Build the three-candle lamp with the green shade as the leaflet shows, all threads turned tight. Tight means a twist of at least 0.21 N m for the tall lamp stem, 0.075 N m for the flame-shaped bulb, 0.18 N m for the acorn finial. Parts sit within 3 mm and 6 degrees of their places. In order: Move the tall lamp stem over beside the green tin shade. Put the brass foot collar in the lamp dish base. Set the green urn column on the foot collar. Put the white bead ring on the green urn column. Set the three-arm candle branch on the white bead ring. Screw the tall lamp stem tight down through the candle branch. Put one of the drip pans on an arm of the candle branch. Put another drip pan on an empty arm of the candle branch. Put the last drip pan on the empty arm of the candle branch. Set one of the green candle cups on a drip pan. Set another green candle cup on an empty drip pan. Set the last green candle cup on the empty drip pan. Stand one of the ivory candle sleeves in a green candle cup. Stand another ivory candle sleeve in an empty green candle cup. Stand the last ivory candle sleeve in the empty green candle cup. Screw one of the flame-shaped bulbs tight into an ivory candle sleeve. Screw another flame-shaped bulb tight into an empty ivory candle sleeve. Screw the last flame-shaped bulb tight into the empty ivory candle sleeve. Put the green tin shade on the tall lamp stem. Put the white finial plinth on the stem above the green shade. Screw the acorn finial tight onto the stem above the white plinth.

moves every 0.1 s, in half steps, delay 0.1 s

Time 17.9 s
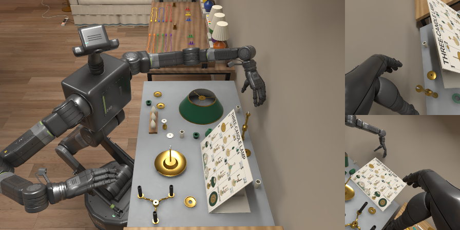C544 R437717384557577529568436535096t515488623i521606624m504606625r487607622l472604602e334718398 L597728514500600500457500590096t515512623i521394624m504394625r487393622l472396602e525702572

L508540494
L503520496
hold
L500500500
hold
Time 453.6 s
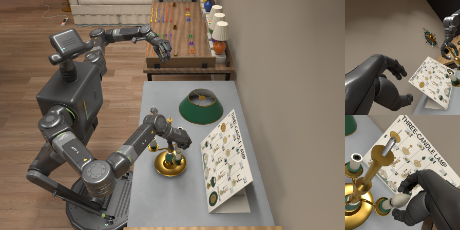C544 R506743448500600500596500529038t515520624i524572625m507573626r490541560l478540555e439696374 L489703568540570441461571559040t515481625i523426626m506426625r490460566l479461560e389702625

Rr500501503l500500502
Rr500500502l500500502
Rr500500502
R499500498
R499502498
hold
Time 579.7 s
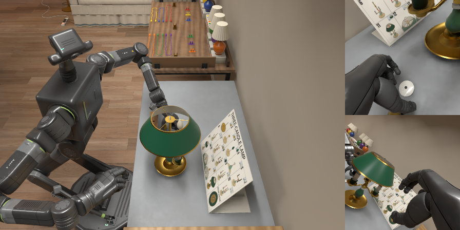C544 R452717385543576548551435557049t515515624i524579625m506578625r490540566l478539560e348710361 L495794519488595471407500537043t515497625i515422610m506456574r490460566l479461560e448717608

L503518496t500490485
L502518499t501489485i500499500
L502518499t501491497i501505498m500500499r500500499l500500499e505504493
L500518500t499504504i500501500m501500500r500500501l500499500
L501518502t500499496m500500501r500500501l500499500
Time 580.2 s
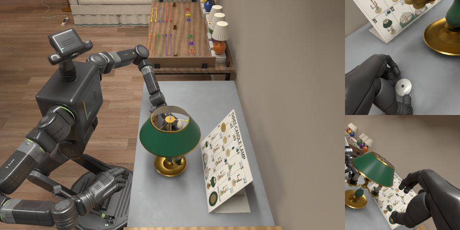C544 R452717385543576548551435557049t515515624i524579625m506578625r490540566l478539560e348710361 L495799518488595471407500537028t516484612i516424607m506456574r490460566l479461559e449720607

L499522503t499496494i500503499m500500499r500500499l500500499
L503516501t500501496i500499500m499500500r500500499l500501500
L501510502t499502501i500500499
L501504502t500501498i499497500m500500501r500500501l500500501
hold
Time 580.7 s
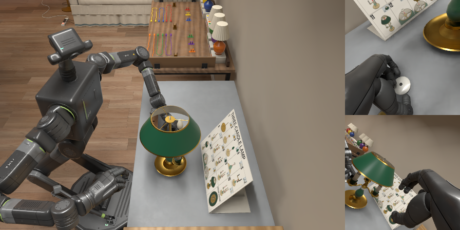C544 R452717385543576548551435557049t515515624i524579625m506578625r490540566l478539560e348710361 L495802518489595471407500537028t516483609i516424607m506456574r490460565l479461559e450721606

hold
Lt500501499
hold
Lt501495500i501505501
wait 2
Lt500497500i500505500
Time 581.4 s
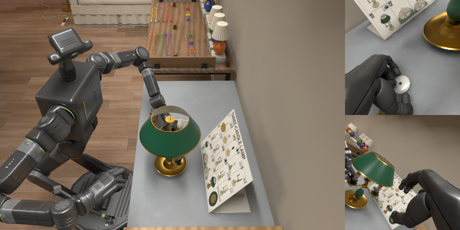C544 R452717385543576548551435557049t515515624i524579625m506578625r490540566l478539560e348710361 L495803518488595471407500537024t517480607i517426608m506456575r490460566l478461560e450722606

Li500505500
Li500503500
Lt499501499i500502499m500500499r500500499l500500499
Lt500498499i501503498m500500497r500500497l500500498
Lt500498499l501500497
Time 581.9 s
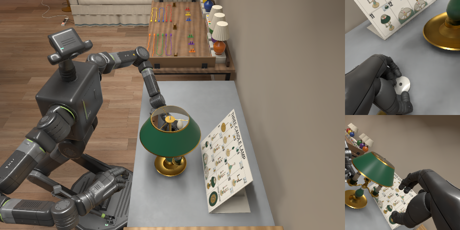C544 R452717385543576548551435557049t515515624i524579625m506578625r490540566l478539560e348710361 L495803518488595471407500537021t516479607i517430608m506456574r490460566l478461560e450722606

Lt501495499i501504499m500500497r500500497
Li500505499m500500497r500500497l501499497
Lt500495499i500506499m500500497r500500497
Lt501494498i501507498m500500497l500500498
Lt500493498i501508498m500500497r500499498l500500498
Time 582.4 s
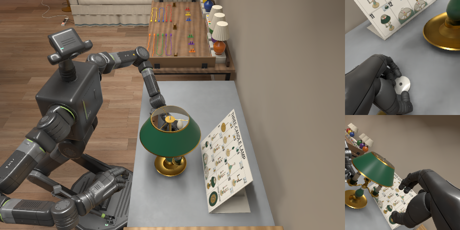C544 R452717385543576548551435557049t515515624i524579625m506578625r490540566l478539560e348710361 L495803518489595471407500537020t517478607i517430608m506456569r490460561l479460555e450722606

L501494502
L501482502t500492497i501509497m500500497r500499498l500499498
L502456499
L502426499t501493497i501507497m500500497r500499497l500499498
L501396502t501494498m500499498
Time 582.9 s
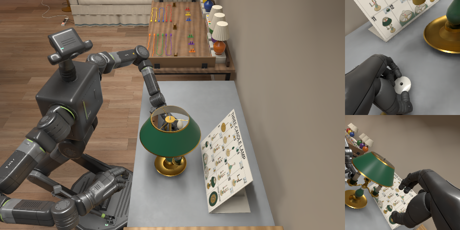C544 R452717385543576548551435557049t515515624i524579625m506578625r490540566l478539560e348710361 L495799518489595471407500537019t517478607i517431608m506456565r490459559l479459553e449720607

L501380502t500495498i501506498l500499499
L500372500t500496498i501505498r499499499e490438521
L502370499t500495498i501506498e491438518
L503372501t500494498i501507498
L503368501i501508497
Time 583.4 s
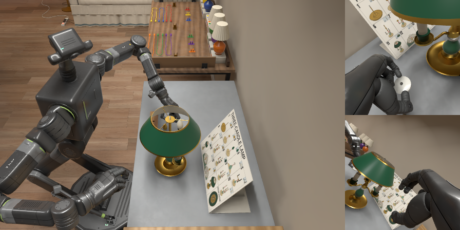C544 R452717385543576548551435557049t515515624i524579625m506578625r490540566l478539560e348710361 L495768518489595471407500537020t517478607i517430608m506455563r490458556l478458551e447705612

L500370500t500493497
L500370500t500492497i501509496
L502370495
L505370484498502501500e520454483
L509382457499506503500e543448466
